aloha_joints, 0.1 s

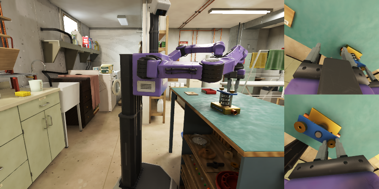R joints 88 12 106 78 -48 -131 -134, 526 -1 145, 0 0 -100, 92 -40 0, 27. L joints 139 54 52 105 84 106 -129, 477 264 202, 0 0 -100, 69 -72 0, 71. Torso joints 742. Base. Camera 260 -957 307, -28 93 -22, 96 29 0
[2.433, 0.935, 0.902, 1.831, 1.463, 1.846, -2.246, 0.75, 1.528, 0.217, 1.845, 1.354, -0.832, -2.294, -2.345, 0.29, 0.742, 0.000, 0.000, 0.000]

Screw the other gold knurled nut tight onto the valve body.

[2.423, 0.937, 0.900, 1.832, 1.462, 1.835, -2.241, 0.75, 1.613, 0.235, 1.719, 1.350, -0.817, -2.151, -1.781, 0.00, 0.746, 0.000, 0.000, 0.000]
